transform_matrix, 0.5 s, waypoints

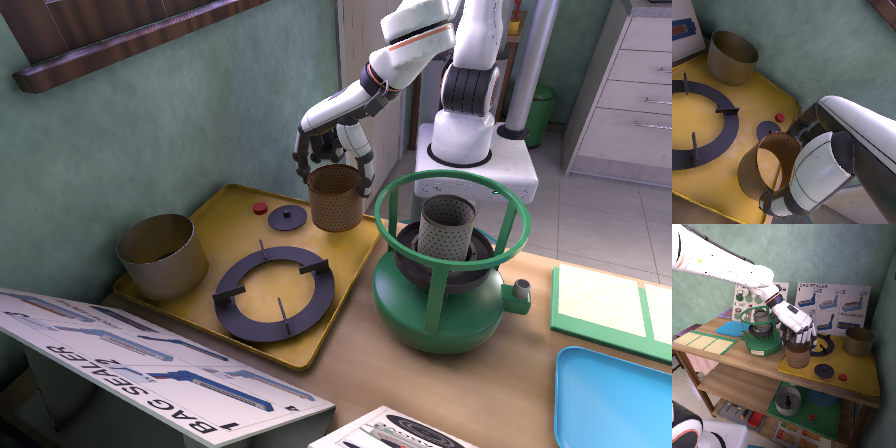R 446 -261 129, 0 0 -100, -26 -97 0, 65, tips 21 8 177, 21 127 178, 9 62 96, -14 57 86, -30 57 77. Base. Camera 1012 -121 527, -73 -19 -65, -19 98 -6
matrix: 0.965 -0.262 -0.001 0.446 -0.262 -0.965 0.004 -0.261 -0.002 -0.003 -1.000 0.129; gripper: 0.065; thumb: 0.021 0.008 0.177; index: 0.021 0.127 0.178; middle: 0.009 0.062 0.096; ring: -0.014 0.057 0.086; little: -0.030 0.057 0.077
base: 0.000 0.000 0.000

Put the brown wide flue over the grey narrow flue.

matrix: 0.965 -0.261 -0.004 0.464 -0.261 -0.965 0.005 -0.238 -0.005 -0.003 -1.000 0.266; gripper: 0.050; thumb: 0.022 0.023 0.177; index: 0.022 0.112 0.178; middle: 0.009 0.062 0.090; ring: -0.015 0.059 0.080; little: -0.030 0.058 0.073
